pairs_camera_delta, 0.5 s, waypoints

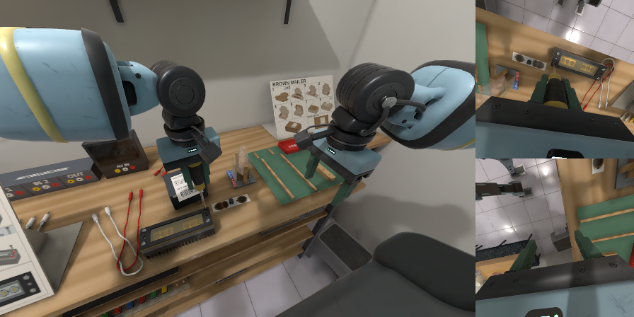R 195 64 366, 0 78 63, -36 -58 73, 75. L -93 53 376, 1 77 64, -90 29 -34, 29. Base. Head -21 39. Camera 472, 0 -78 -63

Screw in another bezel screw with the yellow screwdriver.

R: position x=+0 y=+0 z=+1 rotation rx=-0.2 ry=+0.0 rz=-0.1 | L: position x=-4 y=+1 z=+3 rotation rx=-0.1 ry=+52.3 rz=+43.0 grip=-29 | base forward=+0 left=+0 turn_left=+0.0
